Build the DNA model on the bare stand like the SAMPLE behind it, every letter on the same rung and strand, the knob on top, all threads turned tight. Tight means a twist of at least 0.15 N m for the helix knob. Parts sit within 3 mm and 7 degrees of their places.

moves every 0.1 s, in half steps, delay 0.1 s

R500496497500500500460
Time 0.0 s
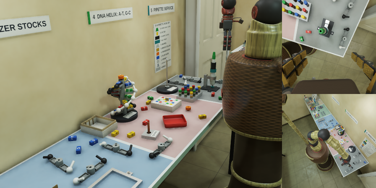C521 R631582656500600500523500597132e632431589

R497498490500504500460
R490498475500508500460
R477498449500520500500
R460498422500536500500
R448498401500552500460
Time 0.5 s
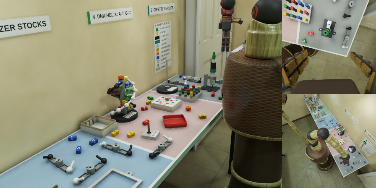C521 R626582648500600500536500593119e629429584

R442500390500562500460
R442500390500572503460
R443500392500578503460
R445500395498580501460
R447500396498582501460
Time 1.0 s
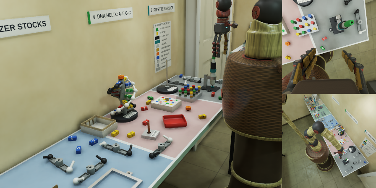C521 R613582624501600501580499560078e624424572

R446500399498584501460
R446500399497586503467
R446500399498586504500
R446500399500588503500
R448500398498586501500
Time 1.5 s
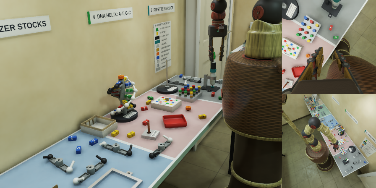C521 R599583599500600501600500492033e619420559

R446500399498586501500
R445500398497584503500
R443500395498584504500
R443500392498580504500
R440500389497576503500
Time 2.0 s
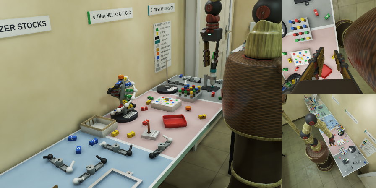C521 R584584571501600501564500423032e614418544

R440500392497568503500
R441500396497560503500
R453498414497544503500
R468498438497528503500
R483498467497514503500
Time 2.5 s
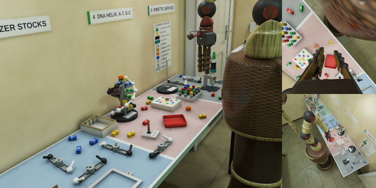C521 R572584550501600501526501403032e610418537

hold
hold
hold
hold
hold
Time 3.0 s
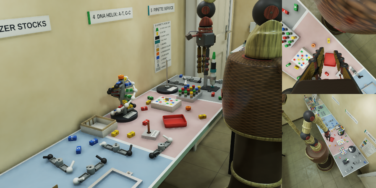C521 R570584547500600500522500402032e609418536

R501494502
hold
hold
hold
hold
R503502500
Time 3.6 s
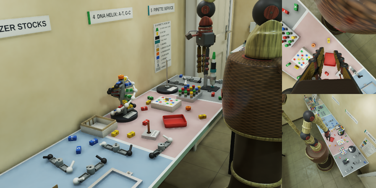C521 R570584547500600500522500402032e609418536

R503508500e515520496
R504520502
R504532502e509540498
R501540502e500544500
R501552502e498556501
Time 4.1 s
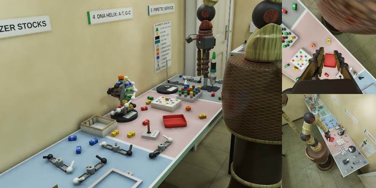C521 R570591547500600500522500402032e610425536

R503554500e490554503
R503552500e490552503
R503548500e496550501
R501544502e502548499
R503546500e498550501
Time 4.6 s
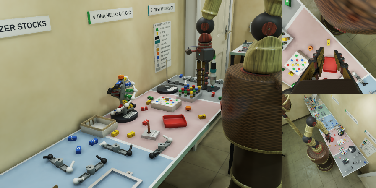C521 R570603547500600500522500402032e609436536

R501546502e496550501
R501546502e496550501
R501544502e500548500
R504544502e500548500
R504542502e500546500
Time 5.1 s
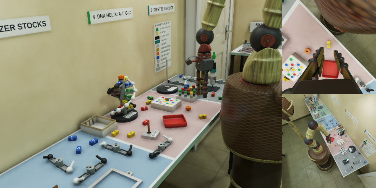C521 R570615547500600500522500402032e609448536

R503542500e498546501
R503544500e497546500
R501544502e497548500
R501544502e498548501
R501542502e500546500
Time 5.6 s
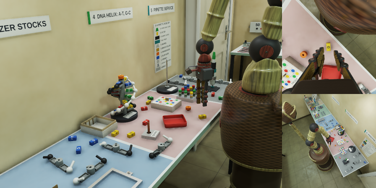C521 R570627547500600500522500402032e609460536

R503540500e502544499
R503532500e509540498
R503522500e510532497
R501512502e506520498
hold
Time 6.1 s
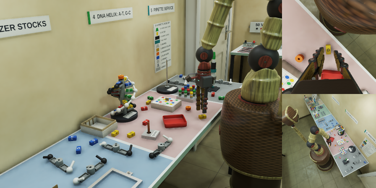C521 R571635547500600500522500402032e612471535

hold
hold
R503498500
hold
R503500500
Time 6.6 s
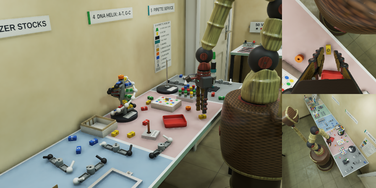C521 R570635547500600500522500402032e611471535

R504512502
R507522505
R507528505
R503526503
R503520500
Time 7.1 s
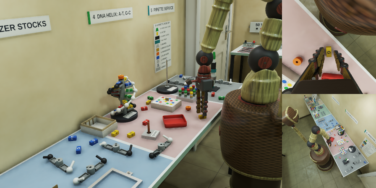C521 R571640548500600500522500402032e607473537

R503514500
R503506500
hold
hold
R501498502500500500480
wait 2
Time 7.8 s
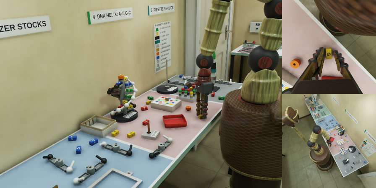C521 R571643548500600500522500402032e603475538

hold
hold
hold
hold
R503488500
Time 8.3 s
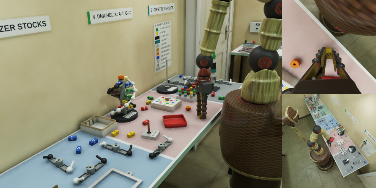C521 R571643548500600500522500402017e603475538

R502474499
R491450492500492500500
R475430482500480500500
R451420465500466500500
R430422449497454500500
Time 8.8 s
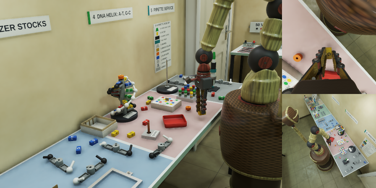C521 R569635546500600501527501404017e611470535

R413432437497446500500
R404444433497440500500
R403458432497436500500
R403468429497434500500
R403478429498430501500
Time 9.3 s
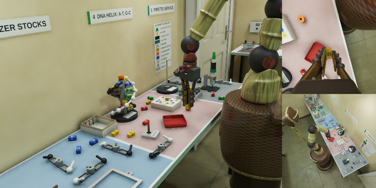C521 R548620531500600501567500426017e612467529

R403486429498428501500
R402494430497426503500
R402498430496426501500
R402502430498426501500
R403504429498426501500
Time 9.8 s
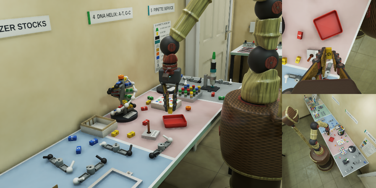C521 R524617514501600500597500478017e595471524

R403504429498428501500
R402504430497428503500
R401506429497430503500
R401508429498432501500
R399514427498436501500
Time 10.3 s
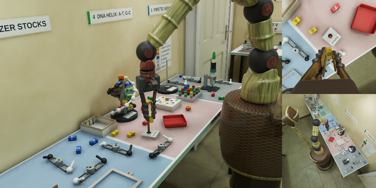C521 R499619496501600500592499538017e576480515

R399524427498440501500
R407536434498448504500
R420550444498456504500
R446552462498468504500
R474546480498480501500
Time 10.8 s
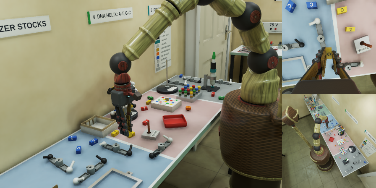C521 R474628478501600500562499579017e555499504

R491526495498490501500
R501510502
R501498502
hold
hold
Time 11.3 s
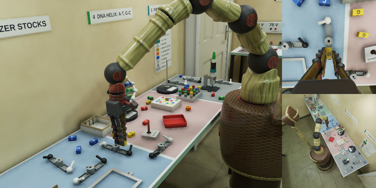C521 R471633476500600500556500583017e553502503

R501512502
R504524502500498500500
R505534503
R504532502
R501524502
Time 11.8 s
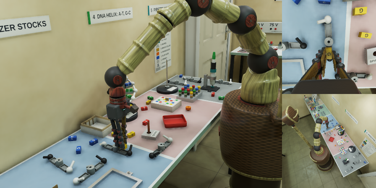C521 R471639476501600500556500583017e551505502

R501514502
R503506500
R504504502
hold
R501498502
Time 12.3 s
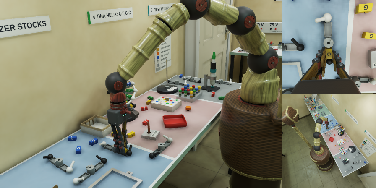C521 R471642476500600500556500583017e550506502

hold
hold
R504498502500500500514
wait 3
R501498502
hold
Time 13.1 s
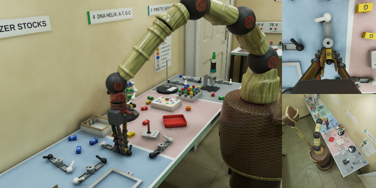C521 R472643476501600500556500583028e550507502

hold
hold
R501486502
R498472504
R486450511500490503500
R469428522498472501500
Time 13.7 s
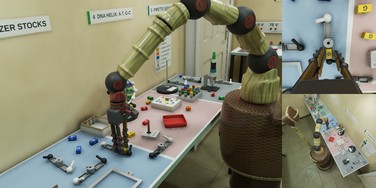C521 R471641476500600500556500583031e550506502

R450416533500448500500
R440422541500428500500
R433440544500414500500
R430458547500408500500
R427484549501406502500
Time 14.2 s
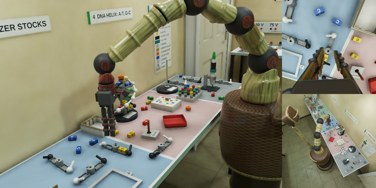C521 R457623485500600499504501600031e547505509

R427512549501406502500
R431536546501410502500
R438554541501418502500
R453554531500436503500
R474546519500458503500
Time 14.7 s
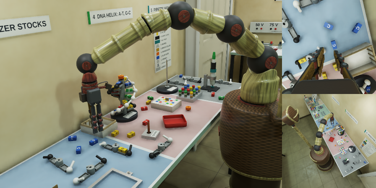C521 R440628495501600500439500579031e537518512

R492526506500478503500
R503510503
hold
hold
hold
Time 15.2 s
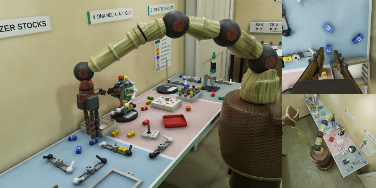C521 R437636498500600500424500565031e533524513

R503510500
R503520500
R503528500
R501526502
R504522502
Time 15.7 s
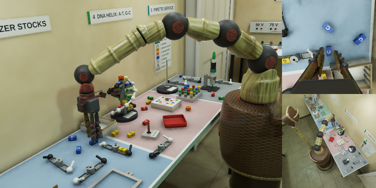C521 R437639498500600500425500566031e532526513

R504514502
R503504500
hold
hold
hold
